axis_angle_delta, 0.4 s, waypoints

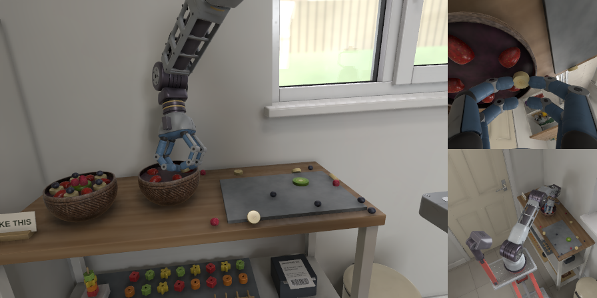R 617 -496 92, -7 41 -91, -90 37 23, 21, tips 18 -20 131, 18 17 131, -18 15 129, -18 -14 129. Camera 559 118 329, -8 -95 -29, -99 10 -5

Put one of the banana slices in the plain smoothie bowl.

position: 0.0 0.0 -1.0; rotation: 0.44 -0.89 -0.10 0.3; gripper: 2.0; thumb: 0.0 -0.1 0.0; index: 0.0 -0.1 0.0; middle: 0.0 0.1 0.0; ring: 0.0 0.0 0.0
